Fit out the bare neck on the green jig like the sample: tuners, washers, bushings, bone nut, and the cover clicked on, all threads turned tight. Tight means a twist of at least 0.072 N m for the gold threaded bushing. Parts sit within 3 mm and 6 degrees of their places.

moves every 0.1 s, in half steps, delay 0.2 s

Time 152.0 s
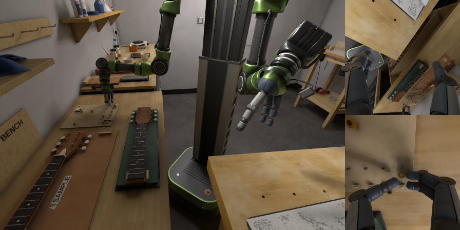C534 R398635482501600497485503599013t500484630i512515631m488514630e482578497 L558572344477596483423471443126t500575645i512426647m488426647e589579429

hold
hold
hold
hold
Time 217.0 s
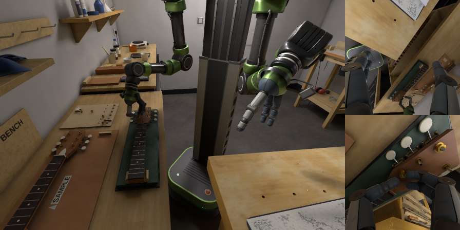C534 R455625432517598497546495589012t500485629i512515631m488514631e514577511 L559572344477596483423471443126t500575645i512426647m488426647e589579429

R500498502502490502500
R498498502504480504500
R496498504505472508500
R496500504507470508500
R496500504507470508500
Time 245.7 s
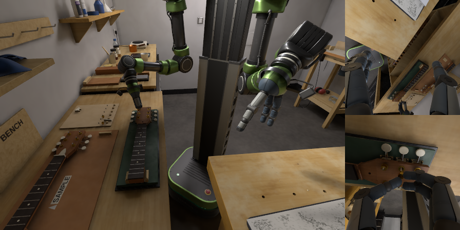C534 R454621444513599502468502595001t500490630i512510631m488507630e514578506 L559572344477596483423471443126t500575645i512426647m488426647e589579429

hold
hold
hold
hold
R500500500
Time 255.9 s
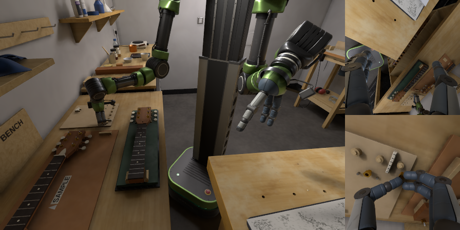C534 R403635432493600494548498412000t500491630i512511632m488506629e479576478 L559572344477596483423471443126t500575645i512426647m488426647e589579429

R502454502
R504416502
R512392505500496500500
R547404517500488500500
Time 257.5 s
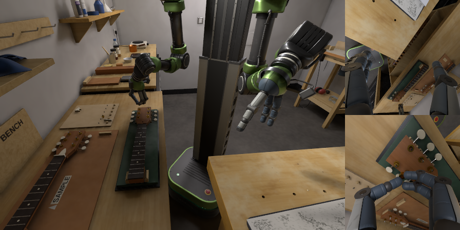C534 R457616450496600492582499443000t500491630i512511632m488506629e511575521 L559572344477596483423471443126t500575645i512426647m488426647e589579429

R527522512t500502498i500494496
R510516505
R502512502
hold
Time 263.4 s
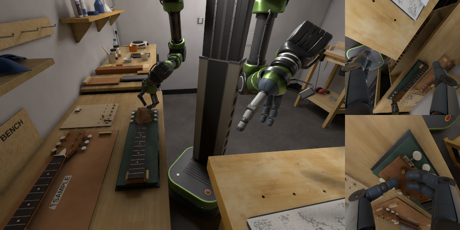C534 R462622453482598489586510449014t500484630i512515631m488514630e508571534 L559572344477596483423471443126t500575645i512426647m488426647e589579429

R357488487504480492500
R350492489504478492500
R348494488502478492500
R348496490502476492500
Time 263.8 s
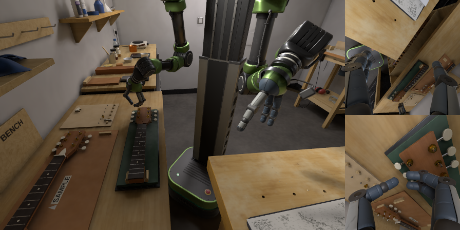C534 R440619450490599490591505460014t500484630i512515631m488514630e515576516 L559572344477596483423471443126t500575645i512426647m488426647e589579429

R348496488502478492500
R350496489502478492500
R360508489502478494500
R380534490502482494500
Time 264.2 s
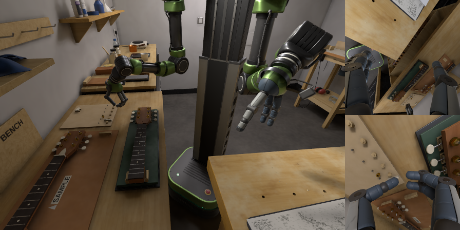C534 R419619448495599490595501470014t500484630i512515631m488514630e507579503 L559572344477596483423471443126t500575645i512426647m488426647e589579429

R414558495500486496500
R452570497
R480564501
R496548502
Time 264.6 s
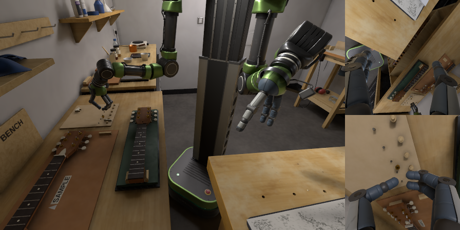C534 R400626447501600491598498480014t500484630i512515631m488514630e491579492 L558572344477596483423471443126t500575645i512426647m488426647e589579429

R502530502
R502518500
R502508500
hold
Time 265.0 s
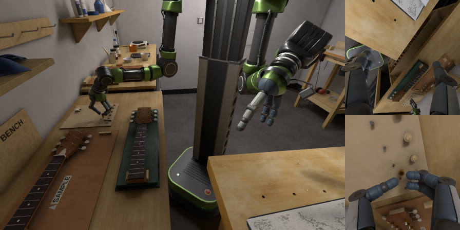C534 R399632447500600491598498480014t500484630i512515631m488514630e491579492 L559572344477596483423471443126t500575645i512426647m488426647e589579429

hold
hold
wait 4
R500504500
R500508500502500500500
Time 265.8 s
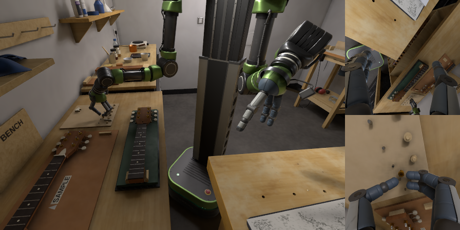C534 R399633447500600491598498480014t500484630i512515631m488514630e491579492 L559572344477596483423471443126t500575645i512426647m488426647e589579429

R502512500
R502512500
hold
R502506502
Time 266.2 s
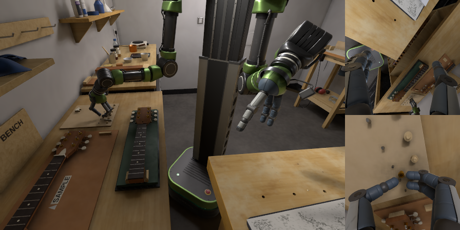C534 R399634447500600491598498480014t500484630i512515631m488514630e491579491 L559572344477596483423471443126t500575645i512426647m488426647e589579429

hold
hold
hold
R500498502t500505500i500495500m500495500
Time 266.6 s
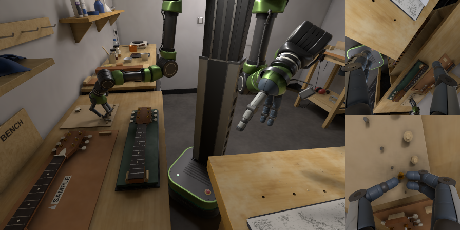C534 R399636447500600492598498480014t500484630i512515631m488514630e491579492 L559572344477596483423471443126t500575645i512426647m488426647e589579429

hold
Rt500505500i500495500m500495500
Rt500505500i500494500m500495500
Rt500505500m500495500
Rt500501499i500499499m500498500
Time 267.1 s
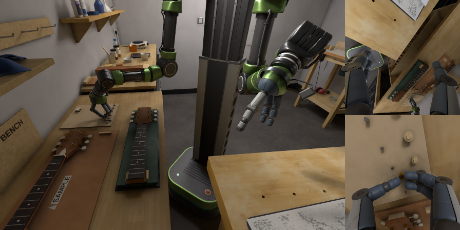C534 R399635447500600492598498480004t500489630i512510631m488509630e491579491 L559572344477596483423471443126t500575645i512426647m488426647e589579429

Rt500502498i500497497m500500499
Rt500502497
Rt500503498i500496498m500499499
Rm500499500
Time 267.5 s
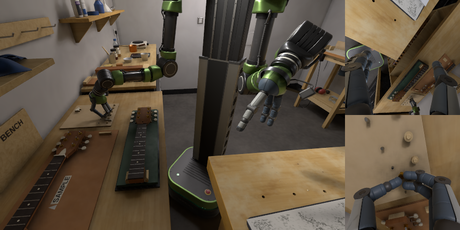C534 R399635447500600492598498480001t500490629i512510632m488506630e491579491 L559572344477596483423471443126t500575645i512426647m488426647e589579429

Rt500503499
hold
hold
R502478502
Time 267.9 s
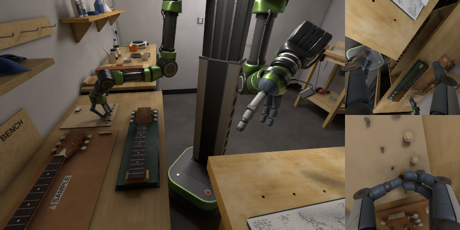C534 R399635447500600492598498480001t500490629i512510632m488506630e491579491 L559572344477596483423471443126t500575645i512426647m488426647e589579429

R502452502
R506412500
R518390499500496500500
R556402498500486500500
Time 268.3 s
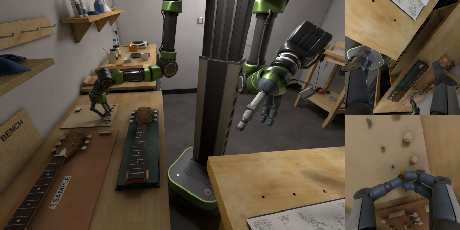C534 R399633447500600492598498480000t500491629i512510632m488506630e491579492 L558572344477596483423471443126t500575645i512426647m488426647e589579429

R598436496500474500500
R633468494500466500500
R649486493500462500500
R653492494500460498500
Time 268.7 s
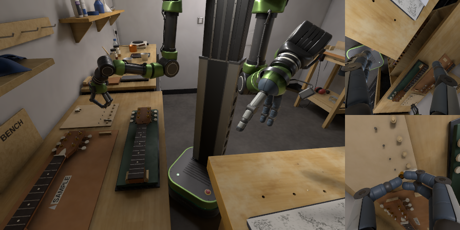C534 R408618446500600492599499488000t500491629i512510632m488506630e499580496 L558572344477596483423471443126t500575645i512426647m488426647e589579429

R653496494500460498500
R653496494500460498500
R653496494500460498500
R653496494498460498500
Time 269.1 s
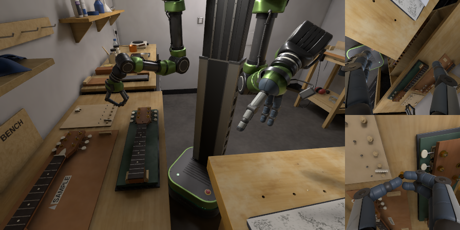C534 R432616445502600493600499510000t500491629i512510632m488506630e513578509 L559572344477596483423471443126t500575645i512426647m488426647e589579429

R649498495498460498500
R629508496498466498500
R602516496498472498500
R564522498
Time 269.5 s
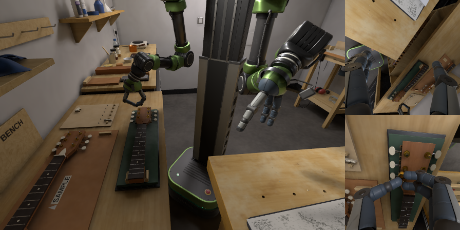C534 R453616443503600493596499528000t500491629i512510632m488506630e517574522 L559572344477596483423471443126t500575645i512426647m488426647e589579429

R532524500
R512518501
R504512500
hold
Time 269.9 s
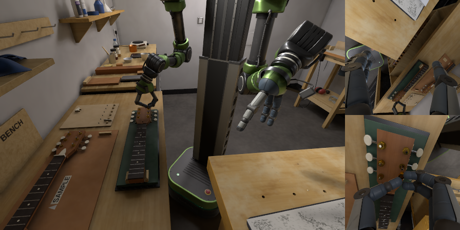C534 R466619443505600493592499540000t500491629i512510632m488506630e515571532 L559572344477596483423471443126t500575645i512426647m488426647e589579429

hold
hold
R500500502
Ri500495497
hold
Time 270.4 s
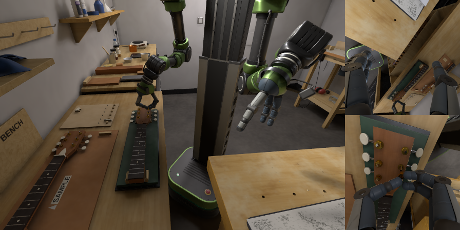C534 R467620443505600493592498540000t500491629i512510632m488506630e515571532 L559572344477596483423471443126t500575645i512426647m488426647e589579429

hold
R498504504494500504500
R498506508490500507500
R498506508489500509500
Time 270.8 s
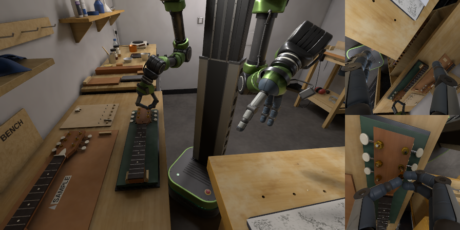C534 R466620443505600493592498540000t500491630i512510631m488506630e515571532 L559572344477596483423471443126t500575645i512426647m488426647e589579429

hold
hold
hold
hold
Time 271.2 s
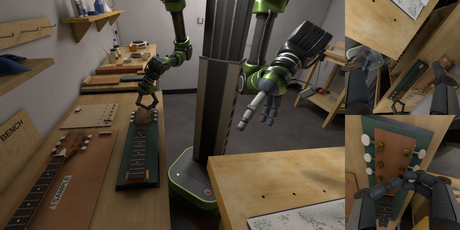C534 R466621443501599488592504540000t500491630i512510631m488506630e516569536 L559572344477596483423471443126t500575645i512426647m488426647e589579429

hold
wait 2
R500502500
hold
R500504500
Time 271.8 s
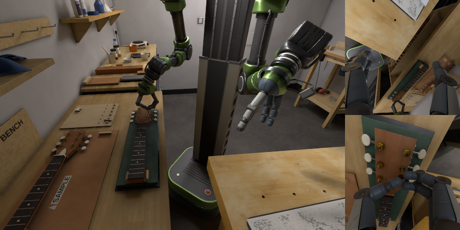C534 R466621443501599488592504540000t500491630i512510631m488506630e516569536 L559572344477596483423471443126t500575645i512426647m488426647e589579429

R500504500
R500506502
R500506502
R500508502
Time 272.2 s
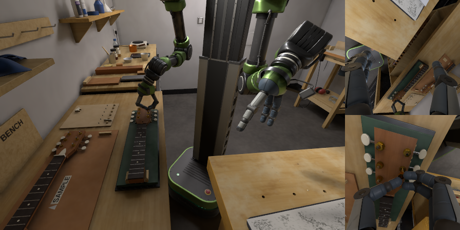C534 R466622443501599488592504540000t500491630i512510631m488506630e516569536 L559572344477596483423471443126t500575645i512426647m488426647e589579429

R500508502
R500510502
R500510502
R500512502
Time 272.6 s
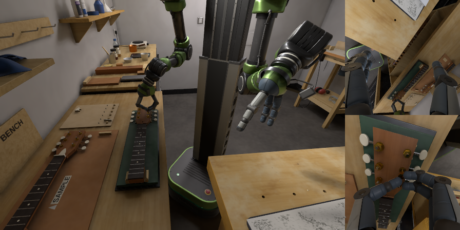C534 R466623443501599488592504540000t500490630i512510631m488506630e516569536 L559572344477596483423471443126t500575645i512426647m488426647e589579429

R500512502
R500510502
R500508502
hold
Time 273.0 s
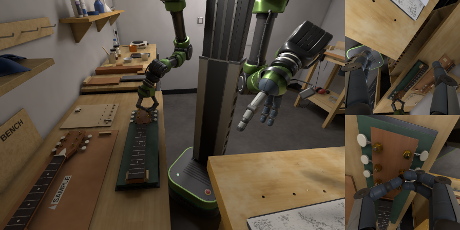C534 R466625443501599488592504540000t500491630i512510631m488506630e516569536 L559572344477596483423471443126t500575645i512426647m488426647e589579429

hold
hold
R500500500
R500502500
hold
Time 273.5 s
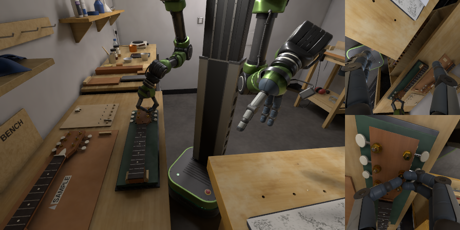C534 R466626443501599488592504540000t500491630i512510631m488506630e516569536 L559572344477596483423471443126t500575645i512426647m488426647e589579429

R500500500
R500496500
R500492500
R500490500
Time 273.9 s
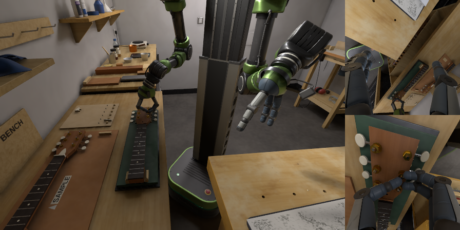C534 R466626443501599488592504540000t500491630i512510631m488506630e516569536 L559572344477596483423471443126t500575645i512426647m488426647e589579429

hold
R502496502
R502498504
R502502504
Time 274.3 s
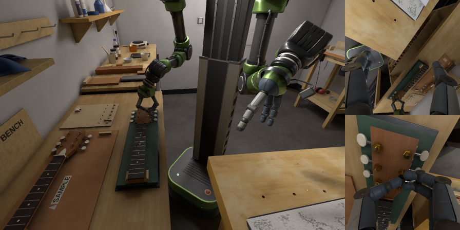C534 R466625443501599488592504540000t500491630i512510631m488506630e516569536 L559572344477596483423471443126t500575645i512426647m488426647e589579429

R502506504
R502508502
R502508502
hold
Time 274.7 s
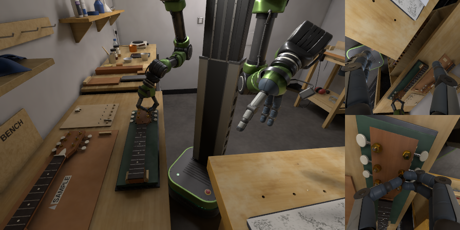C534 R466626443501599488592504540000t500491630i512510631m488506630e516569536 L559572344477596483423471443126t500575645i512426647m488426647e589579429

R500504502
hold
hold
hold
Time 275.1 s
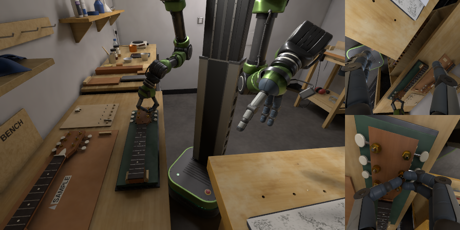C534 R466626443501599488592504540000t500491629i512510631m488506630e516569536 L559572344477596483423471443126t500575645i512426647m488426647e589579429

R498502502
hold
R498502500
hold
R500502500
R502502500
hold
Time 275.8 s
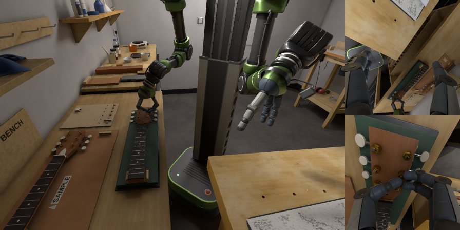C534 R466626443501599488592504540000t500491629i512510631m488506630e516569536 L559572344477596483423471443126t500575645i512426647m488426647e589579429

R502500502
R502500504
hold
R500500504
R498500502
hold
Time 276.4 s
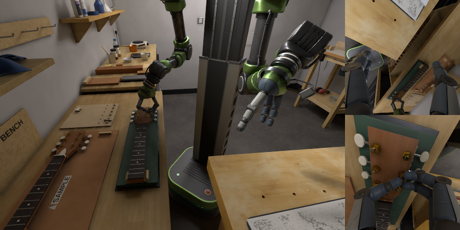C534 R466626443501599488592504540000t500491629i512510631m488506630e516569536 L559572344477596483423471443126t500575645i512426647m488426647e589579429

R498500500
hold
R500500500
hold
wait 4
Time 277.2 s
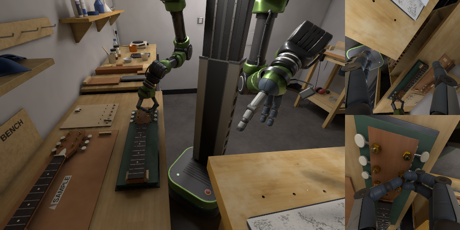C534 R466626443501599488592504540000t500491629i512511631m488506630e516569536 L559572344477596483423471443126t500575645i512426647m488426647e589579429

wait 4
Rt500501499i500498499
Rt500501500i500499500
Rt500498500i500502500m500502500
Rt500497500i500503500m500503500
Rt500495500i500505500m500505500
Rt500495500m500507500
Ri500502500m500506501
Ri500500499
R500494500i500499499
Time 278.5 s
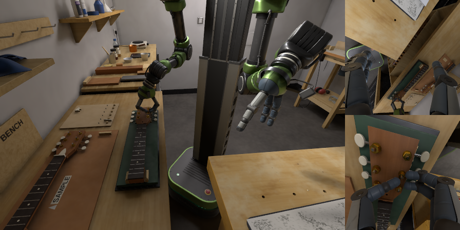C534 R466626443501599488592504540009t500486629i512515631m488510630e516569536 L559572344477596483423471443126t500575645i512426647m488426647e589579429

R500484502
R500478502
R500478502t500501500
R502484502
